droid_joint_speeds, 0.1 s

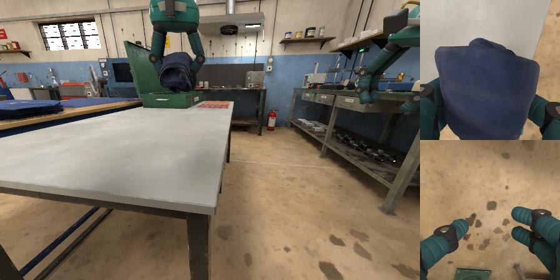R joints 94 98 -57 118 96 -83 35, 480 -338 146, 18 0 -98, 97 18 18, 44, tips 0 -31 146, 12 30 146, -12 30 147. L joints 117 49 -64 95 -90 100 -18, 540 67 184, 13 1 -99, 1 -100 -1, 17, tips 0 17 146, 12 -17 147, -12 -17 147. Torso joints 369. Base. Head 0 20. Camera 186 0 171, 94 0 -34, 0 -100 0

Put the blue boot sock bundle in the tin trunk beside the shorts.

[0.00, 0.00, 0.00, 0.01, 0.00, -0.01, 0.01, 0.65, 0.000, 0.000, 0.000, 0.000, 0.000, 0.000, 0.000, 0.000, 0.000, 0.00, 0.01, 0.00, 0.01, 0.00, 0.00, 0.00, 0.89, 0.000, 0.000, 0.000, 0.000, 0.000, 0.000, 0.000, 0.000, 0.000, 0.000, -0.003, -0.036, 0.10, 0.00, 0.00]
